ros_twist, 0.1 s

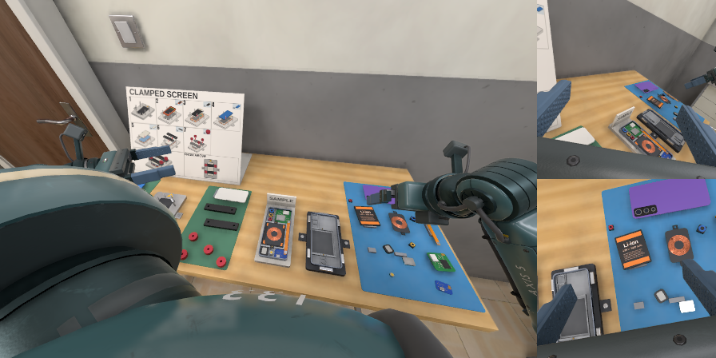R 493 -52 177, 52 25 -82, 43 -90 0, 110. L 258 431 250, 87 -49 -7, -48 -86 17, 110. Base. Camera 98 45 513, 61 40 -68, 55 -84 0

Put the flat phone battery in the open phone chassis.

right_twist: {linear: {x: 0.018, y: 0.010, z: -0.032}, angular: {x: -0.01, y: 0.00, z: 0.07}}
right_gripper: {position: 0.079}
left_twist: {linear: {x: 0.000, y: 0.000, z: 0.000}, angular: {x: 0.00, y: 0.00, z: 0.00}}
left_gripper: {position: 0.110}
cmd_vel: {linear: {x: 0.000, y: 0.000}, angular: {z: 0.00}}
